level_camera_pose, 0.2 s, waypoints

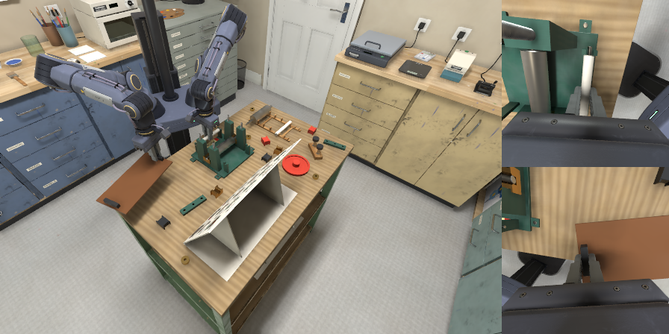R -333 666 648, 0 100 0, -39 0 -92, 12. L -164 713 826, 1 100 0, -78 1 63, 15. Base. Camera 777, 3 74 67, 100 -4 0
R417666412500600500461500408012 L459678457501600500422501563015 B500500500

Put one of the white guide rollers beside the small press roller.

R417666412500600499461499408000 L459678457500600500422501563026
